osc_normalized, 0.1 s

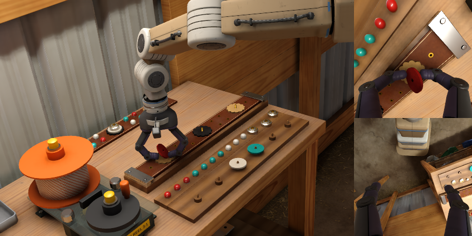R 284 16 303, 0 0 -100, 0 100 0, 126, tips 0 -74 146, 0 74 147. L 364 607 28, 0 0 -100, 34 94 0, 22, tips 0 20 128, 0 -19 129. Base. Camera -618 887 717, 83 -28 -49, -37 -92 -11

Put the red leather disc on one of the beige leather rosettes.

[0.000, 0.000, 0.000, 0.000, 0.000, 0.000, -1.00, 0.000, 0.000, 0.000, 0.000, 0.000, 0.000, 0.000, 0.000, 0.000, 0.000, 0.000, 0.000, 0.72, 0.000, -0.007, -0.001, 0.000, 0.000, 0.000, 0.000, 0.000, 0.000]
